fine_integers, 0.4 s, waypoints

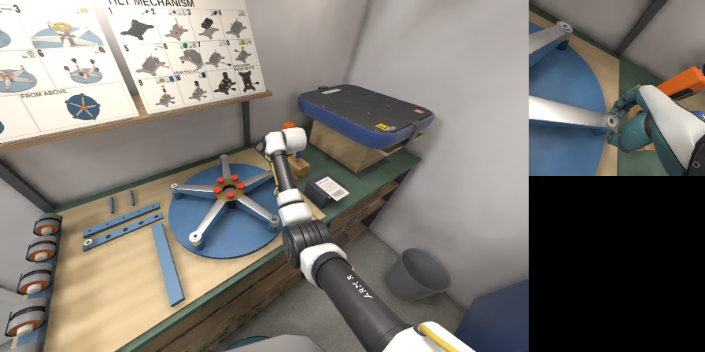R 719 -212 106, 0 0 -100, 100 3 0, 28, tips 15 27 124, 24 69 126, 6 70 125, -10 41 65, -21 39 58. Base. Head -13 35. Camera 140 -22 608, 72 -18 -67, -22 -98 3
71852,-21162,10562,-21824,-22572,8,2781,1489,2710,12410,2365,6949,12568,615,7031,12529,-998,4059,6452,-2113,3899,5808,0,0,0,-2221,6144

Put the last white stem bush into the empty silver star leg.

70789,-20674,13963,-21967,-22521,-71,2687,1531,2563,12459,2343,6753,12537,614,6773,12502,-998,4045,6574,-2121,3900,5934,-3,-5,-4,-2221,6144
